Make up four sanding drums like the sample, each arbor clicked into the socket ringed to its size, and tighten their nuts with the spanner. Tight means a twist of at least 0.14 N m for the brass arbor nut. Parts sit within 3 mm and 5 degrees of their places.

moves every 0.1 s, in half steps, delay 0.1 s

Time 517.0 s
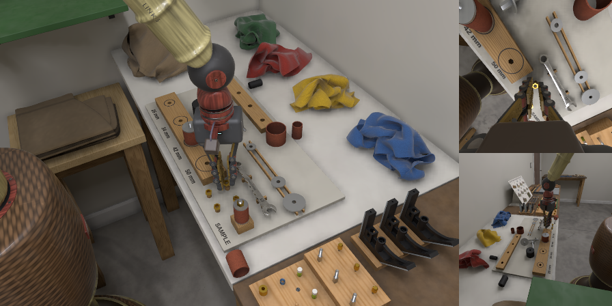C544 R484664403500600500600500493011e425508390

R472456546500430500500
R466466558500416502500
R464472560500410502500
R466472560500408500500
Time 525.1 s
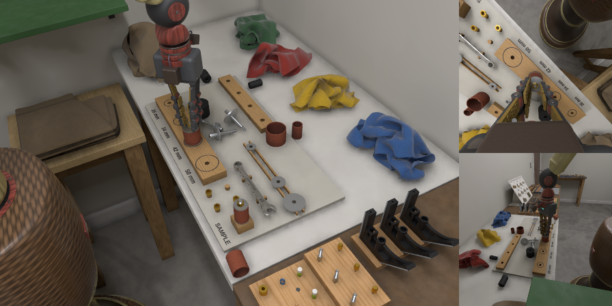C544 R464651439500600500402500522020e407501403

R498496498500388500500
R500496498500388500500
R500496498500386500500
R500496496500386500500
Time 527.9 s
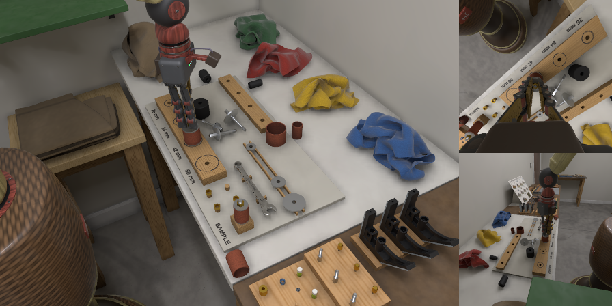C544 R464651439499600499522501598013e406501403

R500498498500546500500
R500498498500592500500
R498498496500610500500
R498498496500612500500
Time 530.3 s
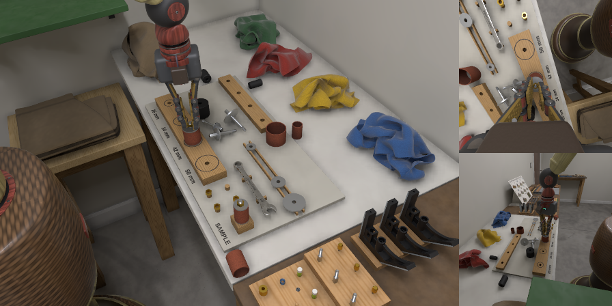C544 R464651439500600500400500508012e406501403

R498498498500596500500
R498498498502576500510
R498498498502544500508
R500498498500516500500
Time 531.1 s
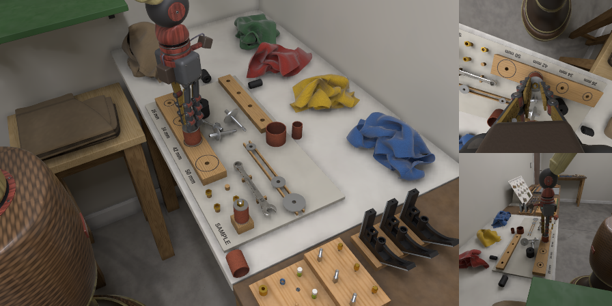C544 R464651439500600499427500568021e406501403

hold
hold
hold
R500498498500454500500
R500496498500408500500
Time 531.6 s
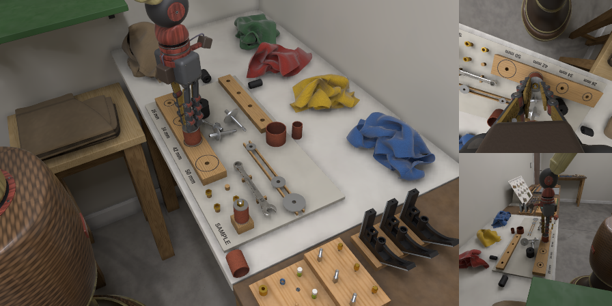C544 R464651439500600500427500568021e406501403

R498496498500390500500
R498496498500388500500
R498498496500388500500
R500496496500388500500
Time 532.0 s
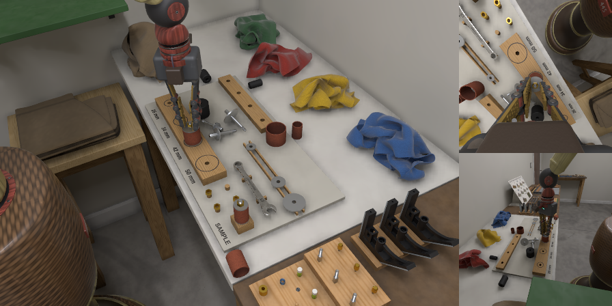C544 R464651439500600500400500501021e406501403

R500496498500388500500
R500496498500388500500
R498498498500386500500
R498498498500386500500
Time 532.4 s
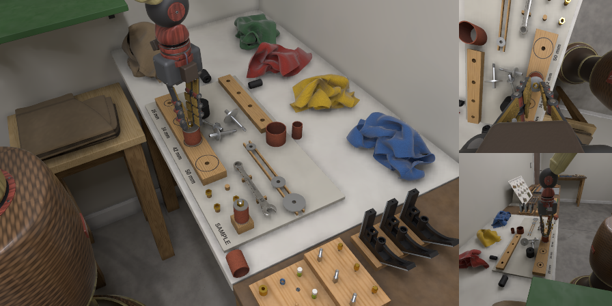C544 R464651439500600500432500427021e406501403

R498496498500388500500
R500496496500388500500
R500496496500388500500
R500498498500388500500
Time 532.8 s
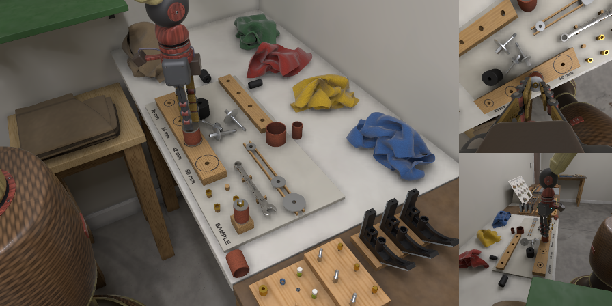C544 R464651439499600500508500400021e406501403

R500498498500388500500
R498498498500388500500
R498496498500388500500
R500496498500388500500
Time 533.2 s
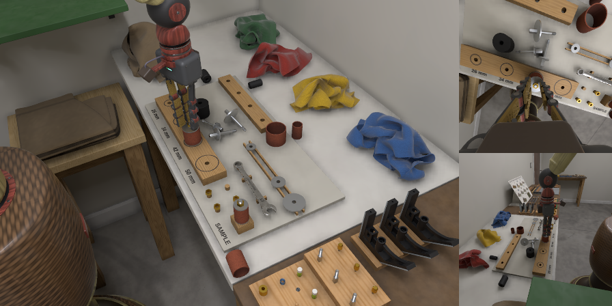C544 R464651439499600500585501447021e406501403

R500496496500388498500
R500498496500388498500
R498496498500388500500
R498498498500388500500
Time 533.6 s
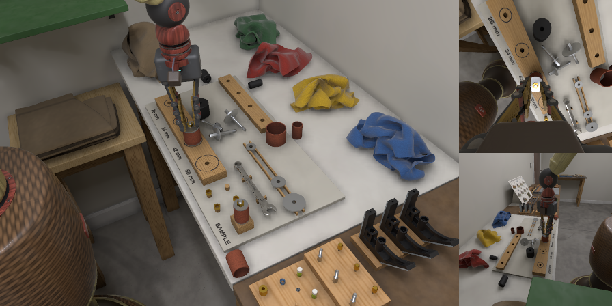C544 R464651439500600500599500516021e406501403

R500498498500388500500
R498496498500390500500
R498496498500404500500
R498496496500422500489
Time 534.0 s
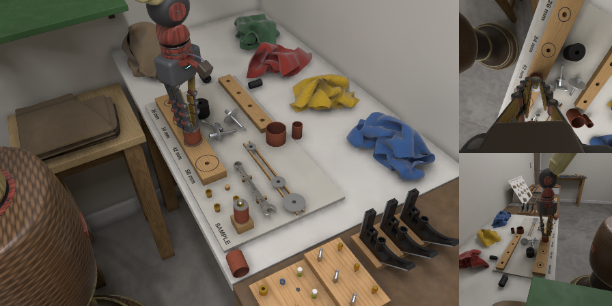C544 R464651439499600499556501583021e406501403

R500498496500454500500
Re510496506
hold
hold
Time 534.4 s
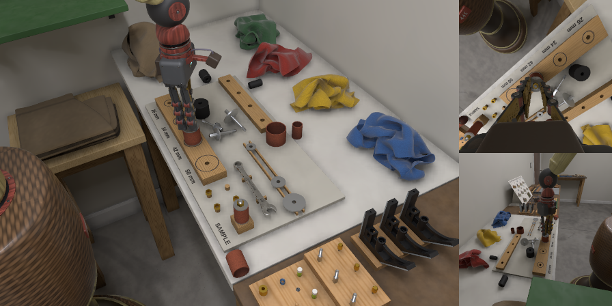C544 R464651439499600499522501598021e407501403

hold
hold
hold
hold
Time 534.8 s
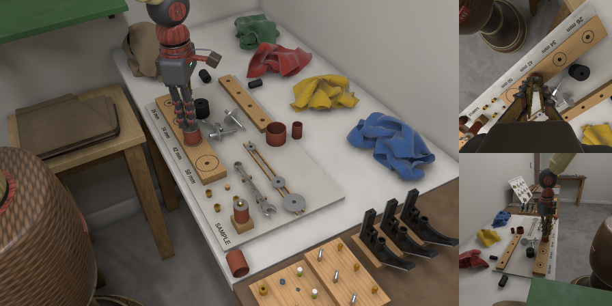C544 R464651439499600499522501598012e407501403

hold
R498496496500546500500
R498496496500592500500
R498496496500612500500
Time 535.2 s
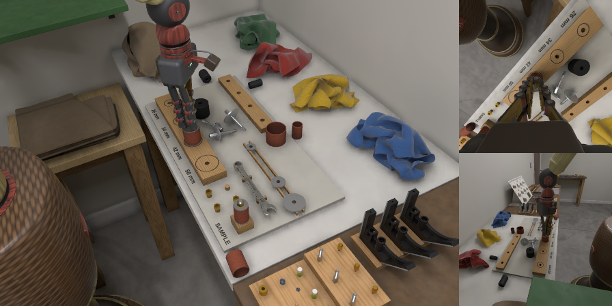C544 R464651439499600500552501586012e407501403

R498496496500614500500
R498496498500614500500
R498496498500614500500
R498496498500612500500
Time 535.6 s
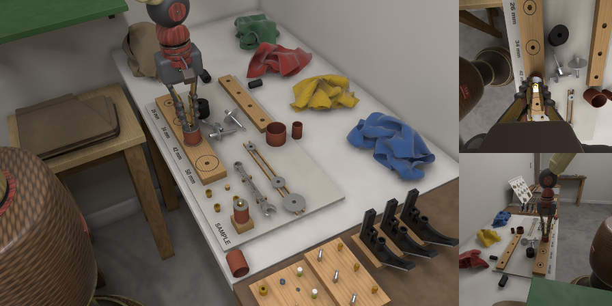C544 R464651439499600499596501530012e407501403

R498496498502612500500
R498496498502612500500
R498496498500612500500
R498496498500612502500
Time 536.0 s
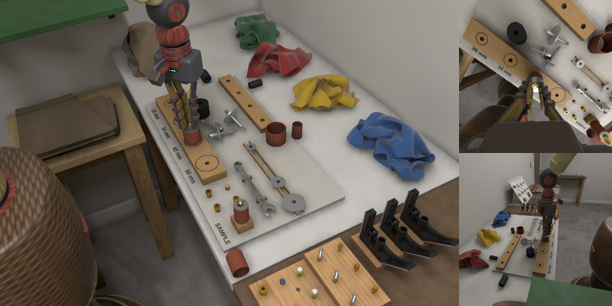C544 R464651439500600500586500450012e406501403

R498496498502612500500
R498496498502612500500
R498496498502614500500
R498496498502614500500
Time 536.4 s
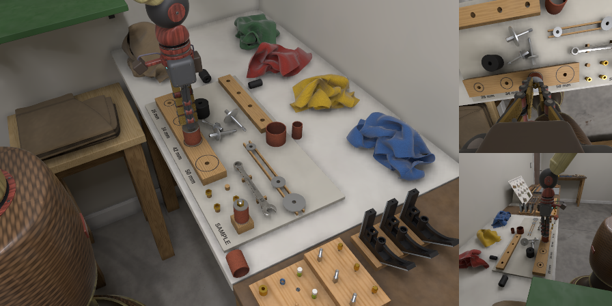C544 R464651439500600500511500401012e406501403

R498496498500612500500
R498496498500612502500
R498496498502612500500
R498496498502612500500
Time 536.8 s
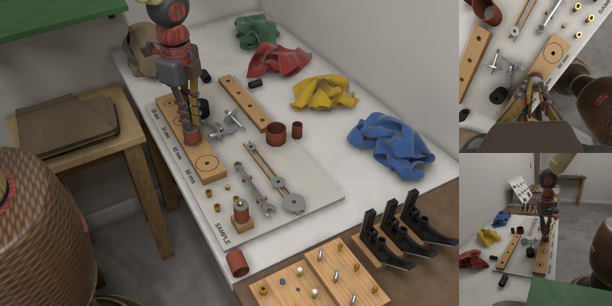C544 R464651439499600499443499418012e406501403

R498496498502612500500
R500496498502612500500
R500496498500612500500
R500496498500614500500
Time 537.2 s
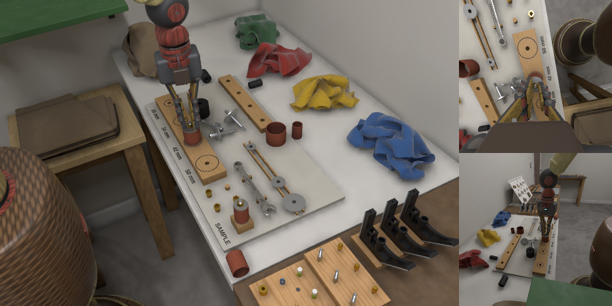C544 R464651439500600500401500487012e406501403

R500496498500610500500
R498498498502596500500
R498498496500576500508
R498496496500544500500
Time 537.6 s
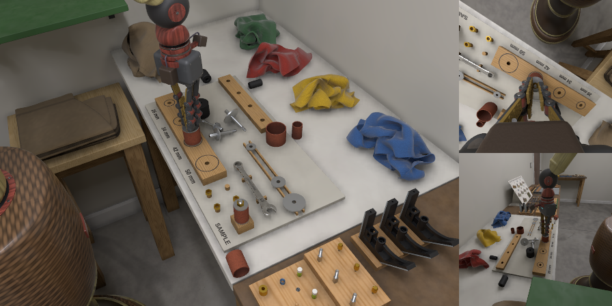C544 R464651439500600500418500558012e406501403

R498496496500516500500
hold
hold
hold
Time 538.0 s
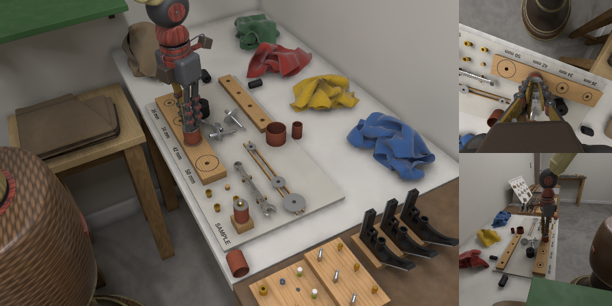C544 R464651439500600500427500568016e406501403

R500498498
hold
hold
hold
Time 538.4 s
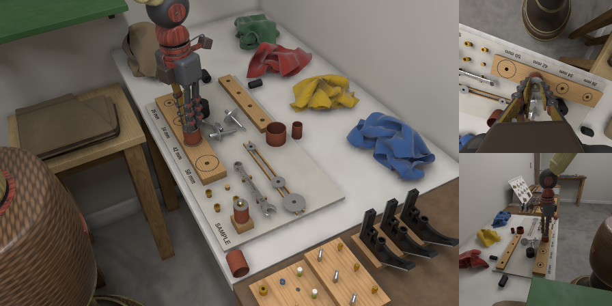C544 R464652439499600500426500568020e406502403

R498496498500454500500
R498496498500408500500
R500496498500390500500
R500498498500388500500
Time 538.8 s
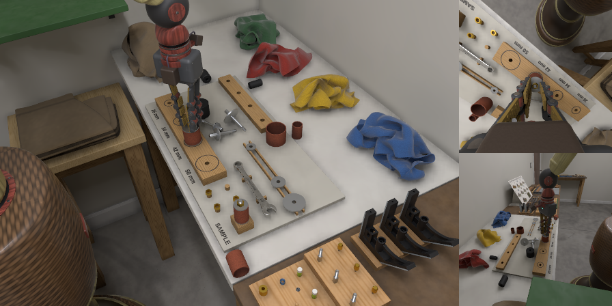C544 R464651439499600500405500531020e406502403

R500498498500388500500
R498498496500388500500
R498496496502388500500
R498496496500388500500
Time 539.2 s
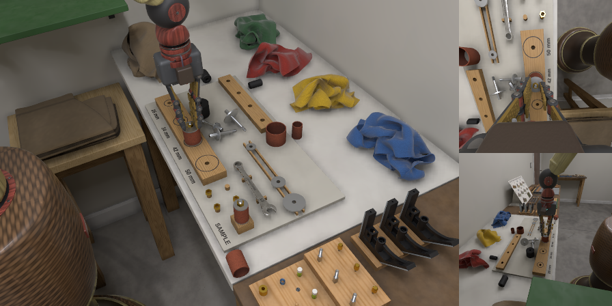C544 R464652439500600500413499451020e406502403

R500496498500388500500
R500498498500388500500
R500498498500388500500
R498496498500386500500
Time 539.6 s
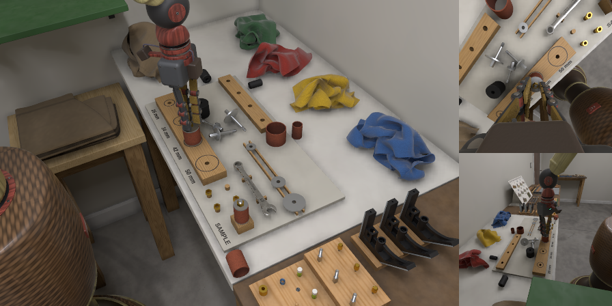C544 R464652439499600500477500403020e406502403

R498496498500386500500
R498496496500388500500
R500498496500388500500
R500496498500388500500
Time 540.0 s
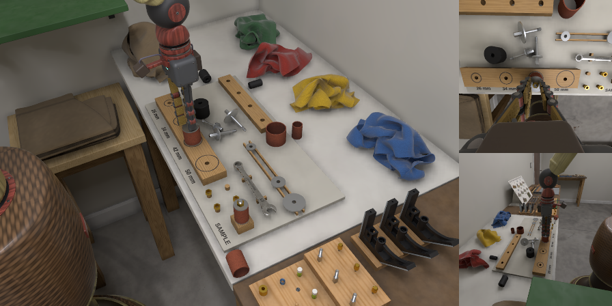C544 R464651439499600500564500424020e406502403

R500498498500388500500
R498496498500388500500
R498498498500388500500
R498496498500388500500
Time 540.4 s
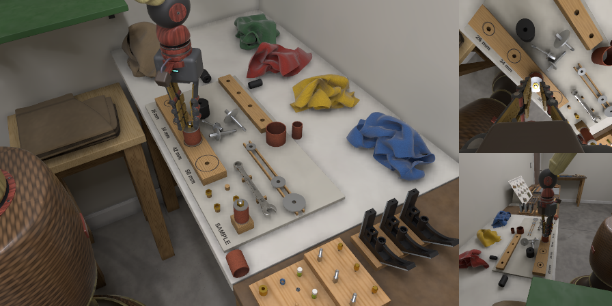C544 R464651439499600500599501485020e406502403

R500496496500388500500
R500496496500388500500
R498498498500388500500
R498498498500390500500
